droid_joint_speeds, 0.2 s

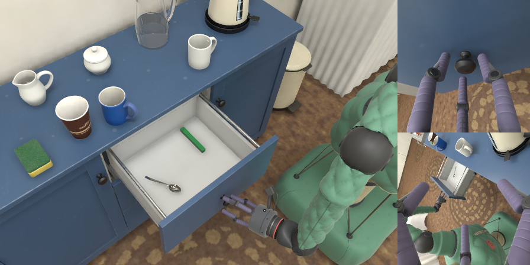R joints -7 -9 16 102 41 56 111, 461 -40 578, 25 81 -53, 85 -45 -28, 102. L joints 99 28 51 71 94 78 -6, 184 650 87, 94 24 -24, 17 -94 -28, 48. Torso joints 87. Camera -69 1036 1075, 43 -40 -81, -65 -76 4

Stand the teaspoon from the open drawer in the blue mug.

[0.00, 0.00, 0.00, 0.00, 0.00, 0.00, 0.00, 0.00, 0.22, -0.46, -0.07, 0.30, -0.48, -0.27, 0.16, 0.53, 0.000]
